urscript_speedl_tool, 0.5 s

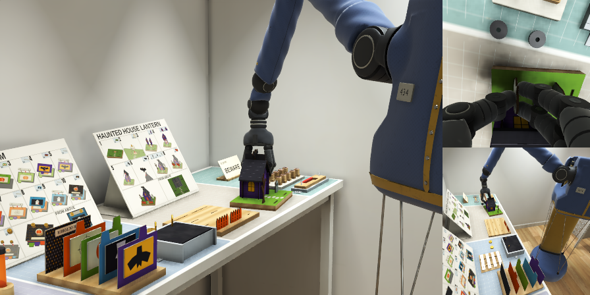R 132 499 2329, 0 98 -18, 94 -6 -33, 0, tips 0 -11 176, 15 10 177, -15 9 178. Base. Camera 551, 0 17 99, 100 0 0

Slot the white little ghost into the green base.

speedl(in_tool([0.001, -0.002, 0.005, 0.00, 0.00, 0.00]), a=5)
rq_move(255)
set_thumb([0.000, 0.000, 0.000])
set_index([0.000, 0.000, 0.000])
set_middle([0.000, 0.000, 0.000])
set_base([0.000, 0.000, 0.000])
